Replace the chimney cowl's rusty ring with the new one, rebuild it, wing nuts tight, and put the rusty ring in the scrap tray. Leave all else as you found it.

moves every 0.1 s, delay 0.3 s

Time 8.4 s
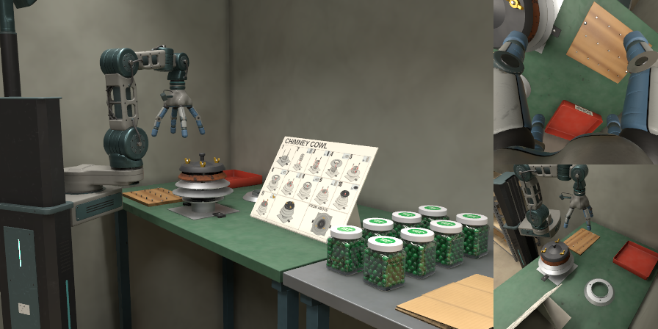C509 R437541738500600500467500595160t500407658i593500658m500593658r407500658e396480678

B508499437
B507499443
B506499450
R499500500 B505499457
B504499465
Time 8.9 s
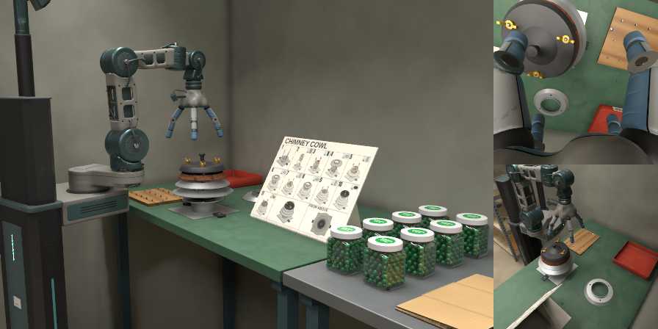C509 R453541716500600500494500600160t500407658i593500658m500593658r407500658e398480669

B503499473
B502500482
R500500501 B501500490
hold
hold
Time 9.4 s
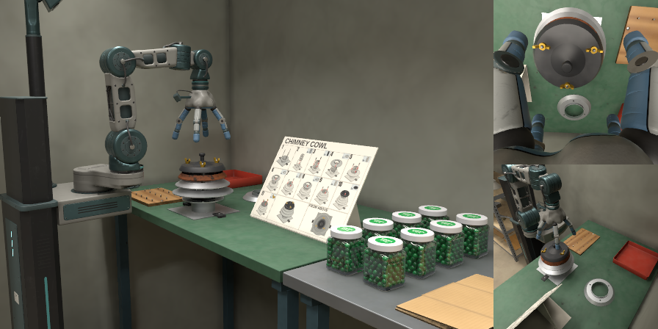C509 R460542702500600500510500600160t500407658i593500658m500593658r407500658e398480664

hold
R504501501500508500500t500512500i488500500m500488500r512500500
R507503502500516500500
R509504502500520500500t500511499i489500499m500489499r511500499
R509504501500520500500t500510499i490500499m500490499r510500499
